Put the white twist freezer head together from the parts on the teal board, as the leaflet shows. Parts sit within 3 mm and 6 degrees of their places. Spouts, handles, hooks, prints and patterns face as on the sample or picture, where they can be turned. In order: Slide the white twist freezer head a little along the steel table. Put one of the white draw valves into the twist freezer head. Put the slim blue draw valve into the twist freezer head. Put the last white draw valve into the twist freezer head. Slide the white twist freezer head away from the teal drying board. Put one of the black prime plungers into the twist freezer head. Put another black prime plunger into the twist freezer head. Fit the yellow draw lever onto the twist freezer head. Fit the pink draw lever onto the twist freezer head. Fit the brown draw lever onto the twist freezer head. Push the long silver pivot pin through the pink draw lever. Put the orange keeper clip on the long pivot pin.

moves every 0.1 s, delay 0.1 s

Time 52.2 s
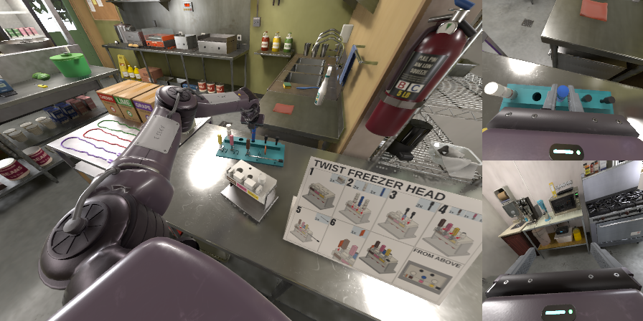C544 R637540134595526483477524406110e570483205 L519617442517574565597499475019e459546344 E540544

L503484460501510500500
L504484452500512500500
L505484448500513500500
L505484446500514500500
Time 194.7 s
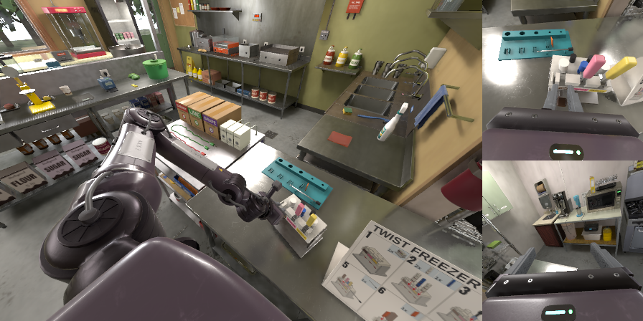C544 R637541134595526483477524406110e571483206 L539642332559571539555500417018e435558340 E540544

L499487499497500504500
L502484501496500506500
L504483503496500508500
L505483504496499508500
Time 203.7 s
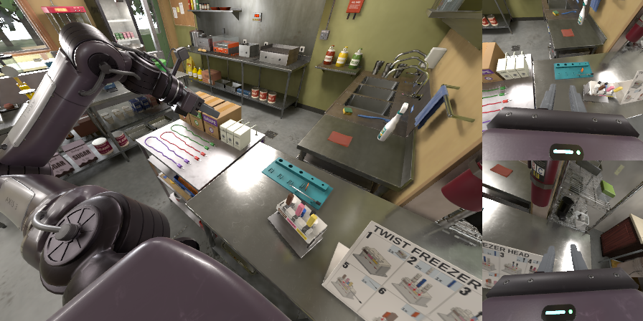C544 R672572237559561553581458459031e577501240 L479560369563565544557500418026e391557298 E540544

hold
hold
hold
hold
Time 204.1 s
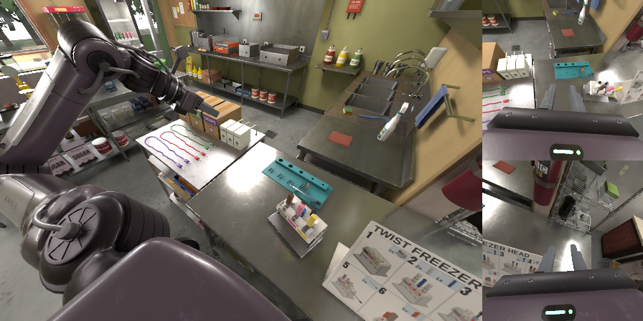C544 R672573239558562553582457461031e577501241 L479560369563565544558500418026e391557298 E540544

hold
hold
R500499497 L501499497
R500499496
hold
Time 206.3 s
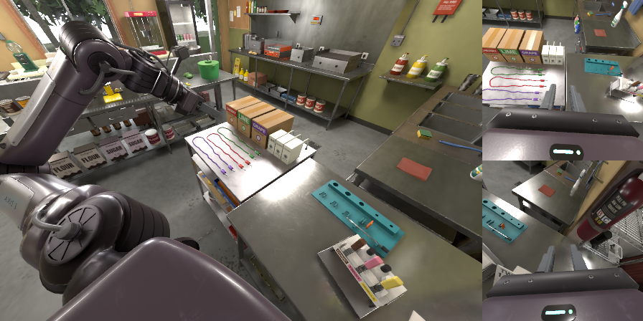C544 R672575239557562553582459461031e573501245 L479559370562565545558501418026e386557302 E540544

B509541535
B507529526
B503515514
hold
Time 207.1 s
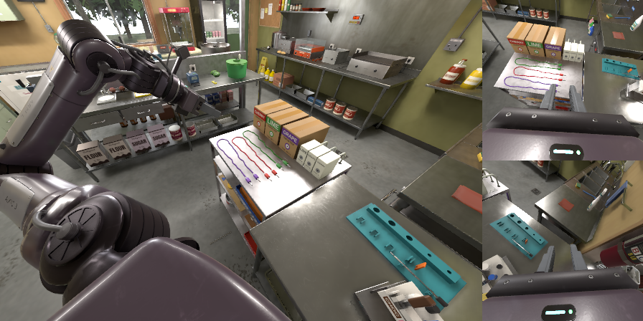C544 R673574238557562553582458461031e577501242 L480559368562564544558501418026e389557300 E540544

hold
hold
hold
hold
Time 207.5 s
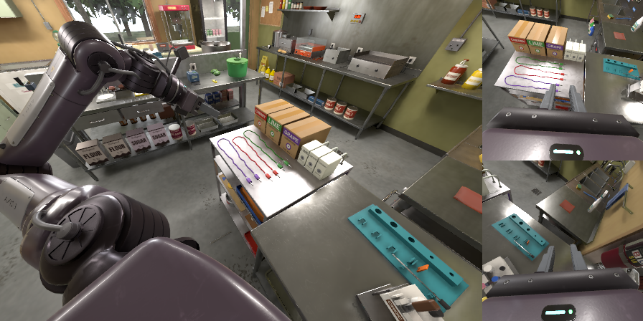C544 R673572238558562553582457461031e579501239 L480561369563565544558499418026e392557297 E540544

hold
R499501499 L499501499
R498506501e499508502 L498508501e500506501
R498514501e500516501 L498515500e501515502
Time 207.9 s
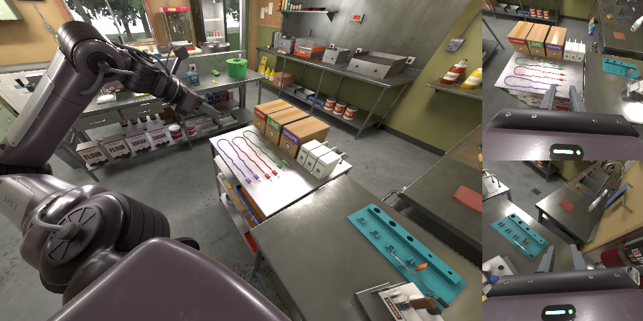C544 R672573238558562553582458461031e577502241 L479561369562564544558500418026e390558298 E540544

R499520500e501521501 L499521499e500520501
R500524498e502522501 L500523498e499520499
R501524497e502522501 L501522497e500519499
R501521497e501521501 L501519497e500519501
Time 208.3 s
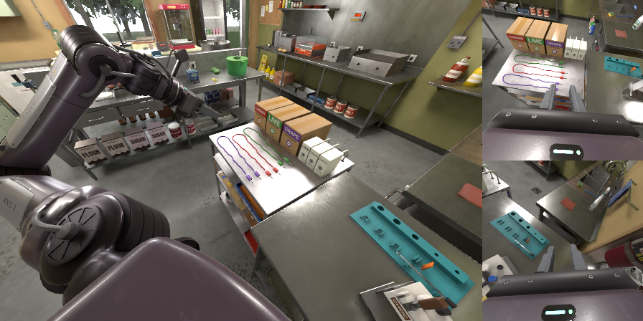C544 R672574238558562553582457461031e578502240 L479562369563565544558500418026e390558296 E540544

R500518498e500520501 L500518498e501519502
R499518499e500520501 L499518499e501518502
R499519499e500520500 L499518499e501518502
R500519499e500520500 L500518498e501519502
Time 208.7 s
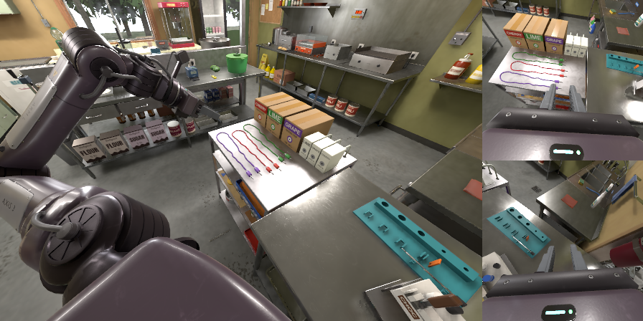C544 R672574238558562553582458461031e578503241 L479562369562564544558500418026e390559297 E540544

R500519498e500520500 L500518498e501519502
R500517498e499520500 L500516498e501519503
R500512498e498518500 L500512498e502518506
hold
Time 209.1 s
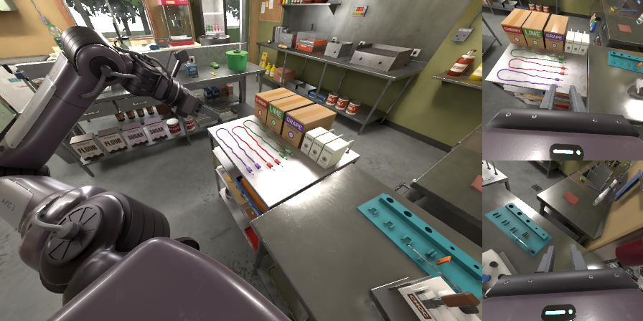C544 R672574238558562553582458461031e578502241 L479562369563564544558500418026e390557297 E540544

hold
hold
hold
R500501498
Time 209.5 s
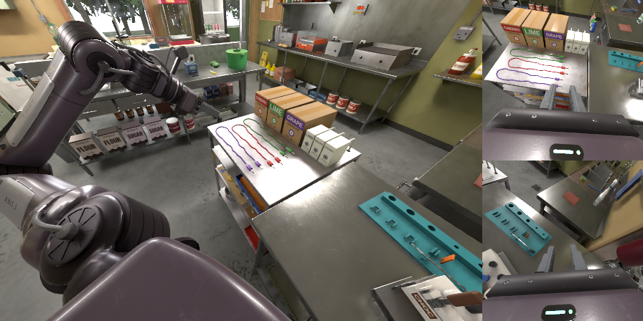C544 R672572238558562553582458461031e578501240 L479560369563564544558500418026e391557298 E540544

E499500
E486501
E460502
E428503
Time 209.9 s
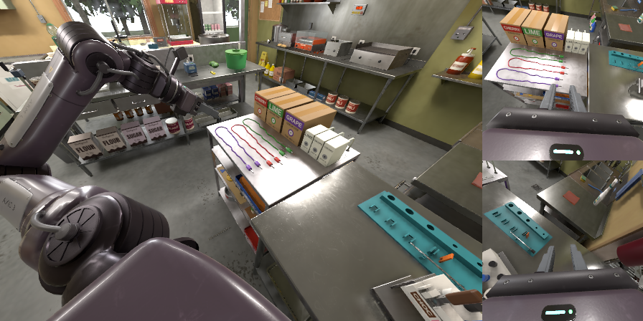C544 R672573244556562555583458463031e577501243 L475560368561564546560500420026e389557294 E538544

E396504
E371506
E354506
E347507
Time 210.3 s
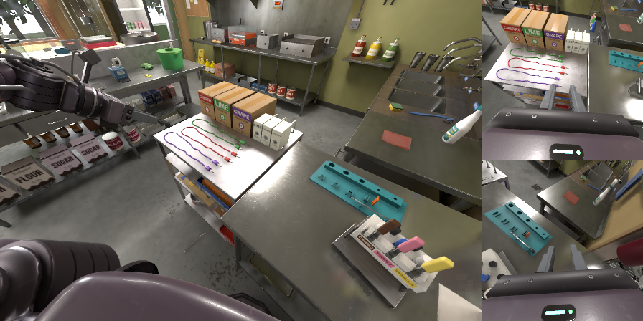C545 R649572317527562574590458503031e564501276 L417560344535564568589500454026e372557240 E513545

E350506
E364506
E387505
E419503
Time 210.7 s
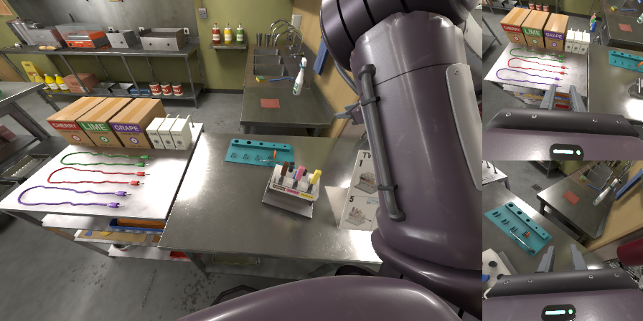C547 R578572384483562576574458552031e529500303 L369560281493564576600500510026e387557169 E480546

E453502
hold
hold
hold
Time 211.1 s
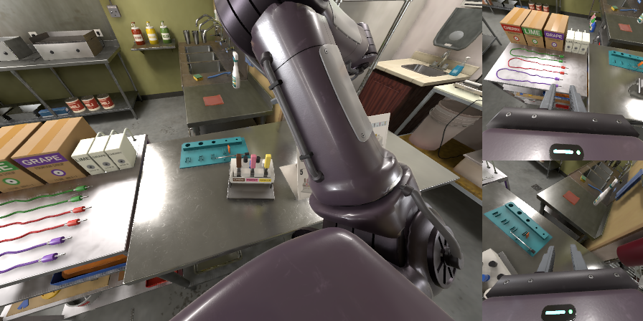C547 R532572400462562568557458570031e508500308 L360559243472564571593500537026e408556140 E464547

hold
hold
hold
R500506500500498499500
R498512500499496498500
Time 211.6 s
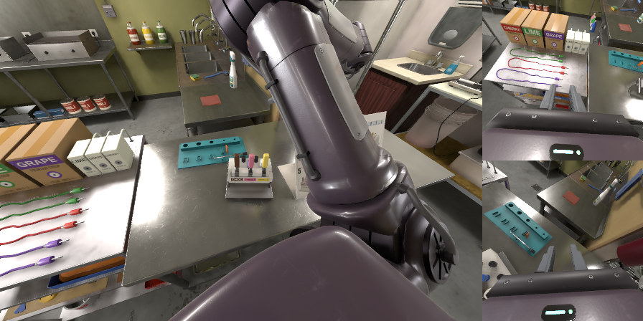C547 R531572400462562568556457571031e507500309 L360559242471564571593500538026e409556139 E463547

R495519500498495497500
R493525500498493495500
R491531501497490494500
R489536501497489493500
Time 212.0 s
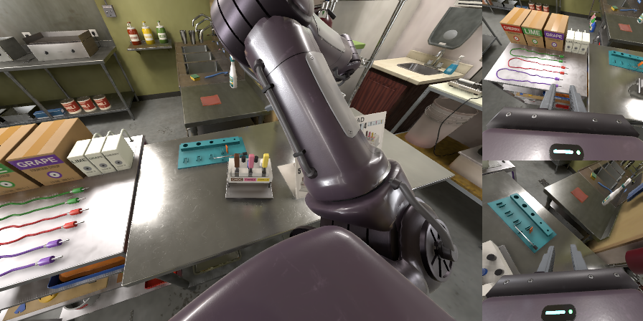C547 R528581401459567562546456577031e507504312 L360559242471564571593500538026e409556139 E463547

R488542501496488492500
R487545501496487491500e498524517
R486546501496486491500e498525516
R486546500496486491500e497528516
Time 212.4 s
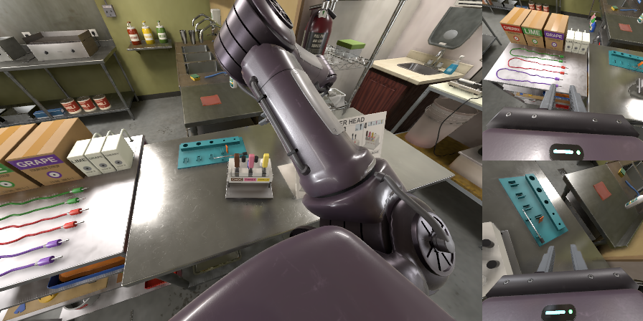C547 R522600401458575550525457587031e506513319 L360559242471565571593500538026e409556139 E463547

R487547500496486491500e496530515
R487546501496486491500e496531513
R487545501496486491500e497531512
R488544500496487492500
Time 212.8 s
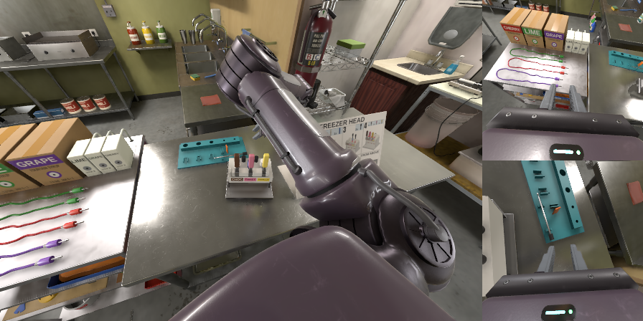C547 R514623402460585534496462592031e504529327 L360559242471564571593500538026e409556139 E463547

R490541501497490493500
R492537501498493495500
R494530501499495497500
R497524502
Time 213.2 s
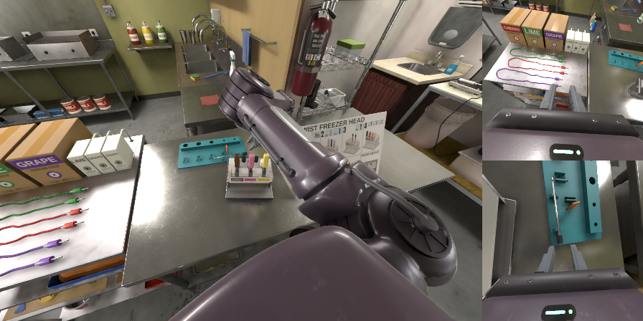C547 R510640403463589526482466592031e504540330 L360559242471565571593500538026e409556139 E463547

R498517501
R499511501
hold
hold
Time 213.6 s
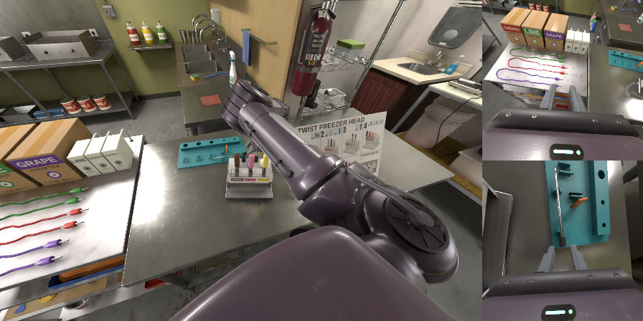C547 R509645403463589526482466592031e504544331 L360559242471564571593500538026e409556139 E463547

R501499499
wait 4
R500499499
hold
hold
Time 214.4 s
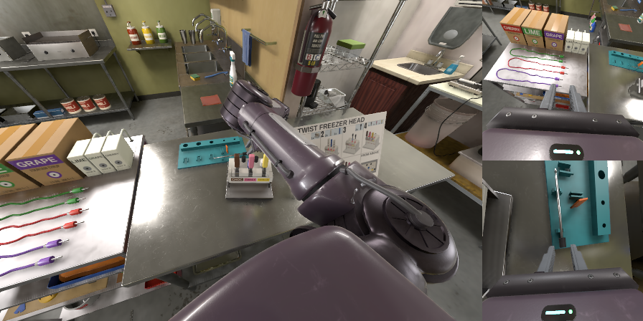C547 R509645403463589526482466592031e504544331 L360559242471564571593500538026e409556139 E463547

R501500500
hold
R500503500
R498507501
R497512503500499500500
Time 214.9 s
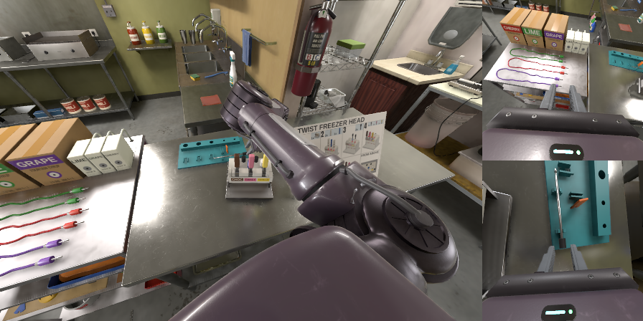C547 R508646403463589526482466592031e504544331 L360559242471564571593500538026e409556139 E463547

R496515505
R495515504
R497512503e500515501
R499506501e498512499
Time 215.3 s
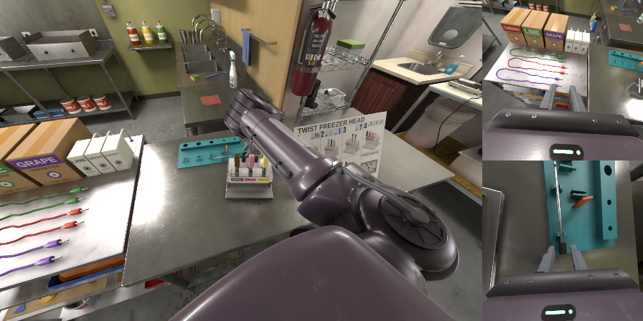C547 R506652405463589525481466592031e505549332 L360559242471565571593500538026e409556139 E463547

R499502499
hold
hold
hold
R502500500500499500469
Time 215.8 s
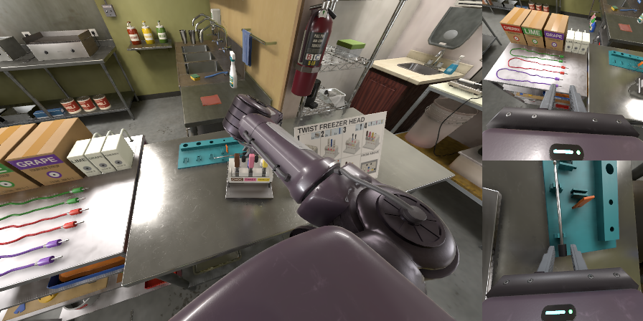C547 R505653406463589526481466592031e504552332 L360559242471564571593500538026e409556139 E463547

hold
hold
hold
hold
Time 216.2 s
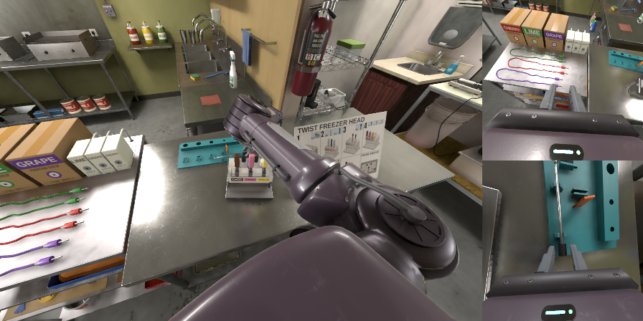C547 R506654406463589525480466592031e505552332 L360559242471564571593500538026e409556139 E463547

hold
hold
hold
hold
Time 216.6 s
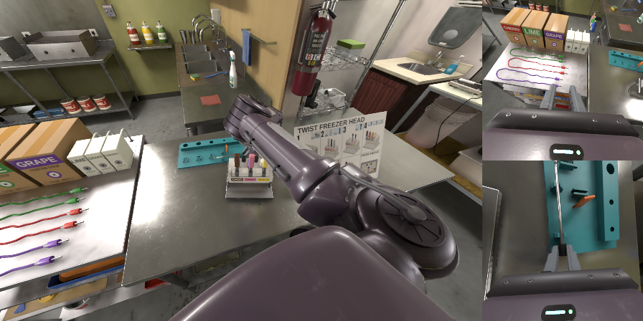C547 R506654406463589525480466592015e505552332 L360559242471564571593500538026e409556139 E463547

hold
R501493499
R501486499
R502479497
R505474494
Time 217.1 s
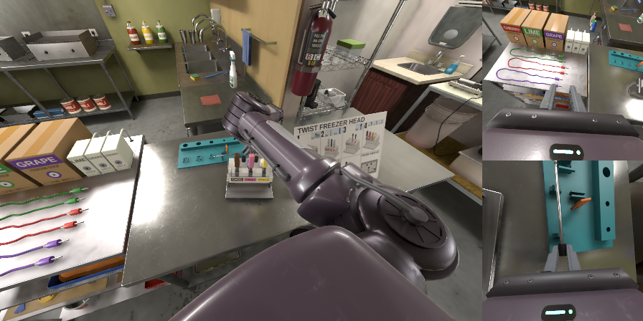C547 R506650405463589525480466592015e504550331 L360559242471565571593500538026e409556139 E463547

R510470488
R515468483
R518464479e495474492
R520460477e496472491
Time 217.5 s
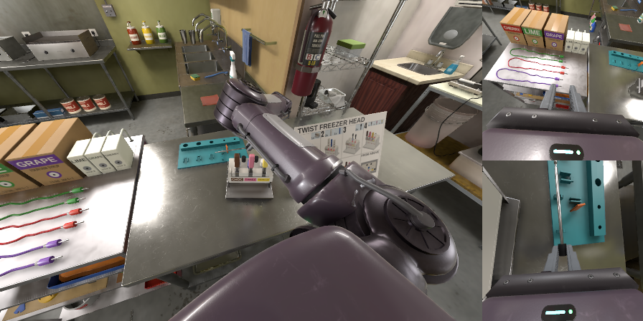C547 R511637400463589526480465592015e501542328 L360559242471564571593500538026e409556139 E463547

R521458476e502464491
R521459475e509455490
R521459475e513453488
R521459476e517453485
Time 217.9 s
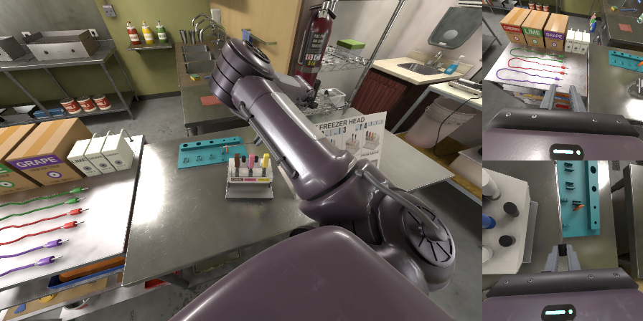C547 R519619389463589526480465592015e501526324 L360559242471564571593500538026e409556139 E463547

R521459476e522451481
R521460475e522455478
R525461475498501500500e523460477
R529464476497502500500e521469480
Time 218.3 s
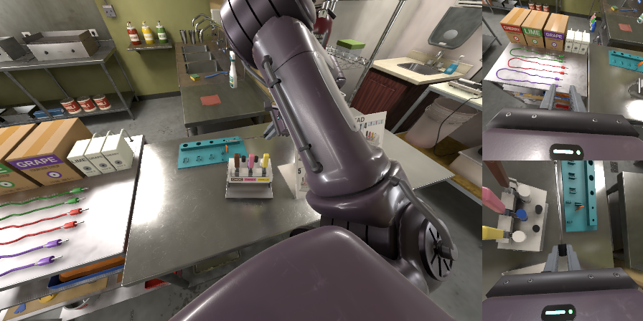C547 R528601379463589526480466592015e509505315 L360559242471564571593500538026e409556139 E463547

R537473477494503499500e525476486
R543483479490505499500e531482494
R549495484487508499500e533492507
R552506487486509499500e532502517
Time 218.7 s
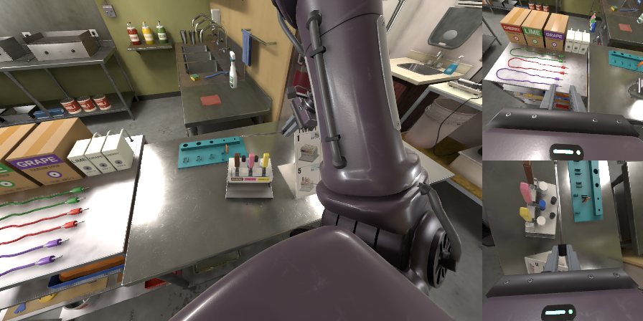C547 R546591369466593516488479597015e524493311 L360559242471564571593500538026e409556140 E463547

R550515487486508498500e530508521
R547521484487507498500
R541526480491506499500
R534530476494504499500
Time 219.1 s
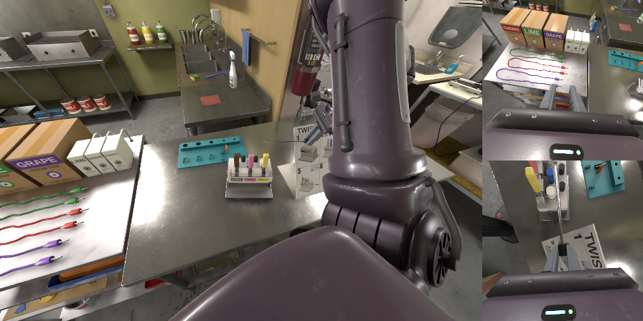C547 R564598363468595503498496600015e533496317 L360559242471565571593500538026e408556139 E463547

R525532474497502499500
R518532474
R512529478
R507526483
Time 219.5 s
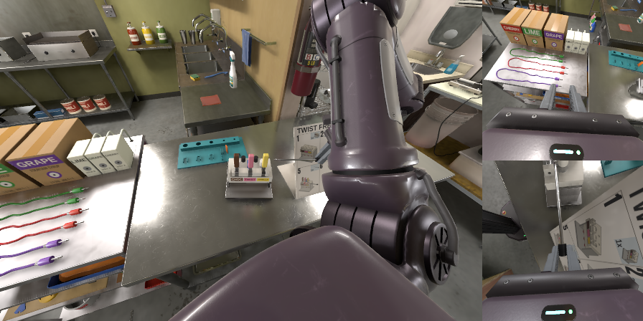C547 R574614351469595501500499600015e540505326 L360559242471564571593500538026e408556140 E463547

R500523489e504509507
R494519494
R492514497
R493509499
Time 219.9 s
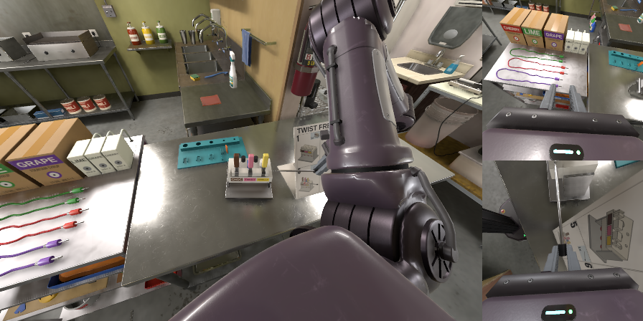C547 R573622348469595500500500600015e540508328 L360559242471564571593500538026e408556140 E463547

hold
R500500499
hold
hold
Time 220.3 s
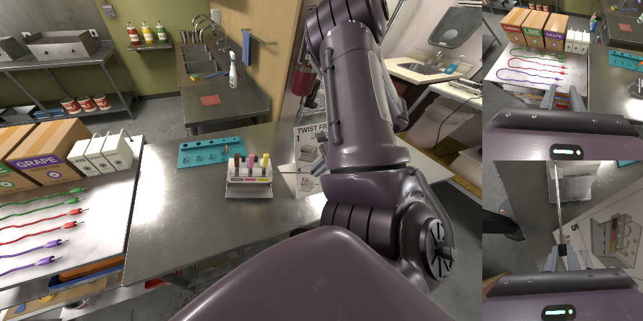C547 R572624348469595500500500600015e540509329 L360559242471565571593500538026e408556140 E463547

R497500500500501501500
R493501500
R493500499
R494499499
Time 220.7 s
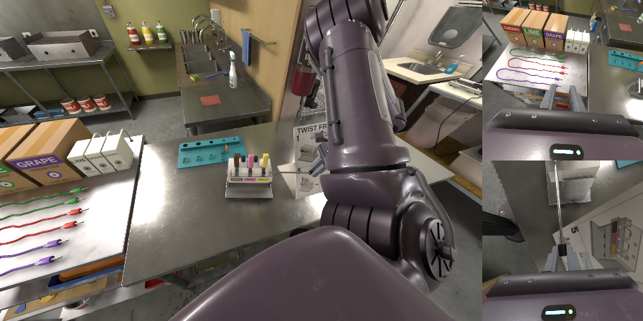C547 R570624348469595501501500600015e539509329 L360559242471564571593500538026e408556140 E463547

R494499499
R495500499
R497500499
hold
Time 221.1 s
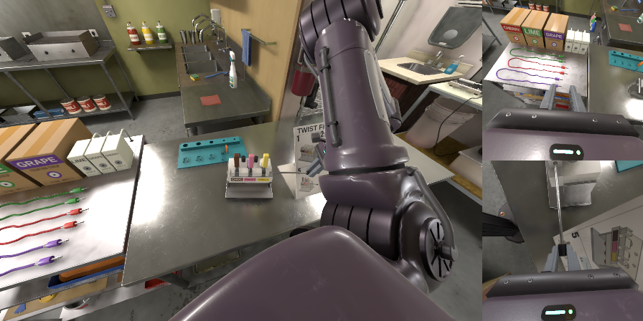C547 R567624348469595501501500600015e537509329 L360559242471565571593500538026e408556140 E463547

hold
R495499500
R490499500
R487498500
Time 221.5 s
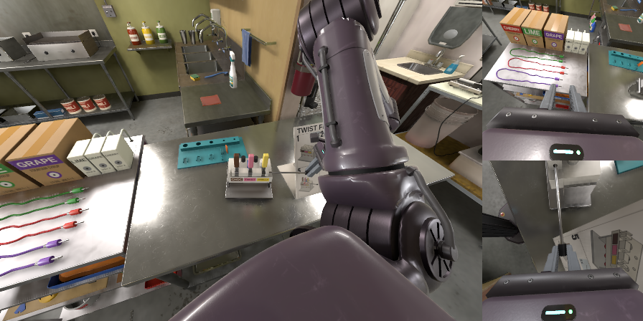C547 R565624349469595501501500600015e536508328 L360559242471564571593500538026e408556139 E463547

R487498500
R487499500500499500500
R487499499
R488499499
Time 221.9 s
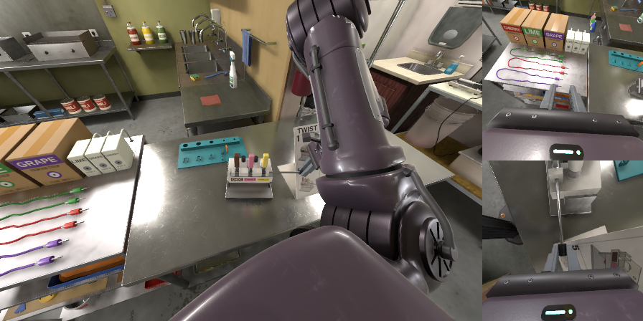C547 R559624349469595500500500600015e530507326 L360559242471565571593500538026e409556140 E463547

R488499499500500501500
R487500499
R487499500
R487499500
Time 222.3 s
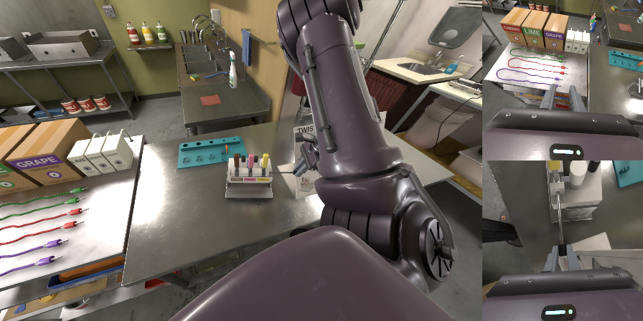C547 R554624349469595500500500600015e527507325 L360559242471564571593500538026e409556140 E463547

R486499499
R487499499
R487499499e494496494
R487499500e494496494
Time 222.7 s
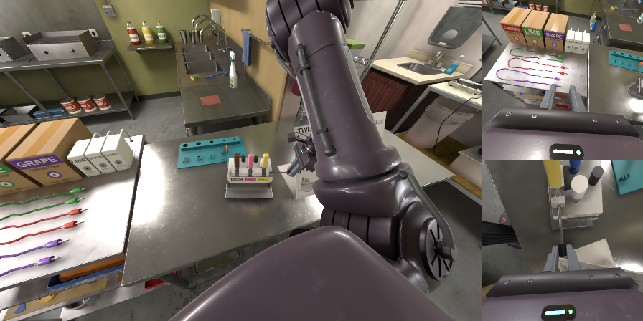C547 R548624349469595500500500600015e523506323 L360559242471565571593500538026e409556139 E463547

R488499500e493497495
R487499499e493498496
R488499499e493498496
R488499499e493498495
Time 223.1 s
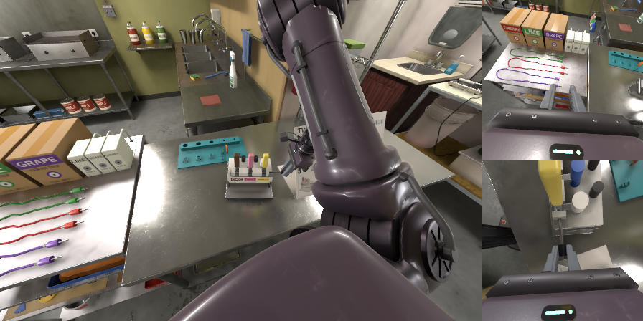C547 R542624349469595500500500600015e520504321 L360559242471564571593500538026e408556140 E463547

R487499499e493498495
R487498500e493498495
R487499500e493498495
R487499500e494498495
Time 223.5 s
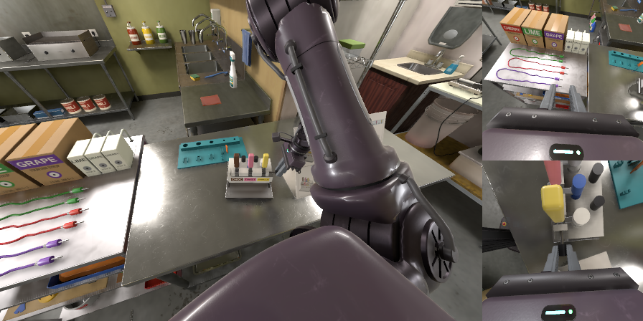C547 R535624349469595500500500600015e516503318 L360559242471564571593500538026e409556140 E463547

R488499499
R490498499
R492498500
R495498500
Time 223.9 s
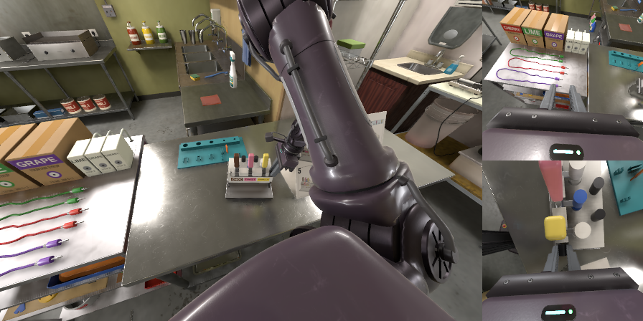C547 R530624349469595500500500600015e514503316 L360559242471565571593500538026e409556139 E463547

hold
hold
hold
R500499499
hold
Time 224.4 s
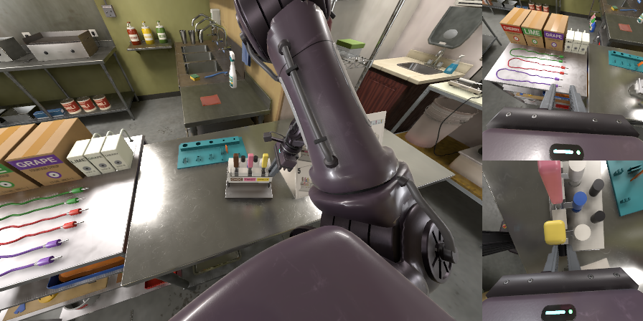C547 R530624349469595500500500600015e512503316 L360559242471564571593500538026e408556140 E463547

hold
hold
R500499499500500500510
R500499499500500500509
hold
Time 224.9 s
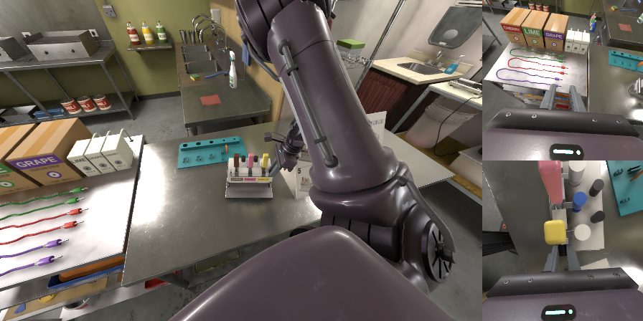C547 R530624349469595500501500600015e512503316 L360559242471564571593500538026e408556140 E463547

hold
hold
R502495500
R503488500
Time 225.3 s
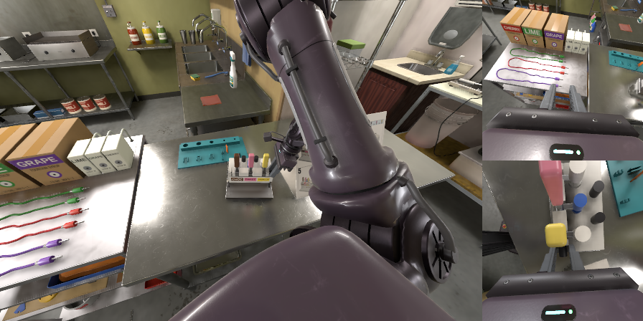C547 R530623349469595500500500600024e513503316 L360559242471564571593500538026e409556140 E463547

R505480499
R507473499
R506468501500502502500
R504466503501504504500
